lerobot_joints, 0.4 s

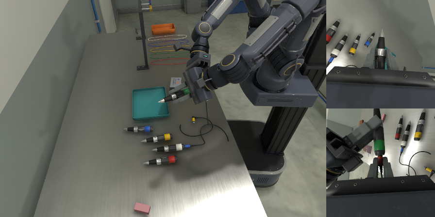R joints -57 63 -11 65 55 30 170, 424 399 1077, 10 82 -56, 39 -55 -74, 11. L joints 22 8 -20 105 59 34 134, 492 451 1083, 79 -11 -60, 39 -66 64, 25. Torso joints 537. Camera 451 1033 1592, 10 -71 -70, -99 -10 -5
{"right_j1.pos": -57.1, "right_j2.pos": 63.0, "right_j3.pos": -10.6, "right_j4.pos": 64.8, "right_j5.pos": 55.2, "right_j6.pos": 29.5, "right_j7.pos": 169.6, "right_grip.pos": 10, "left_j1.pos": 21.6, "left_j2.pos": 7.5, "left_j3.pos": -19.9, "left_j4.pos": 105.2, "left_j5.pos": 58.5, "left_j6.pos": 33.7, "left_j7.pos": 133.9, "left_grip.pos": 23, "t1.pos": 536.8}

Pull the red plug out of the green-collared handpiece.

{"right_j1.pos": -57.1, "right_j2.pos": 63.0, "right_j3.pos": -10.6, "right_j4.pos": 64.8, "right_j5.pos": 55.2, "right_j6.pos": 29.5, "right_j7.pos": 169.6, "right_grip.pos": 0, "left_j1.pos": 21.6, "left_j2.pos": 7.5, "left_j3.pos": -19.9, "left_j4.pos": 105.2, "left_j5.pos": 58.4, "left_j6.pos": 33.8, "left_j7.pos": 134.0, "left_grip.pos": 0, "t1.pos": 536.9}
